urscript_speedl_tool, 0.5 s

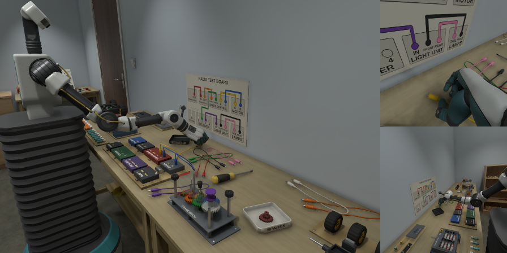R 39 508 1290, 19 86 48, 93 0 -38, 8, tips 17 31 107, 17 64 108, 6 43 74, -10 40 66, -22 39 59. Base. Camera 533, -1 31 95, 100 3 0

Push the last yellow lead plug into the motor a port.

speedl(in_tool([0.004, 0.001, 0.054, -0.02, 0.00, 0.01]), a=5)
rq_move(233)
set_thumb([0.000, 0.000, 0.000])
set_index([0.000, 0.000, 0.000])
set_middle([0.000, 0.000, 0.000])
set_ring([0.000, 0.000, 0.000])
set_little([0.000, 0.000, 0.000])
set_base([0.000, 0.000, 0.000])
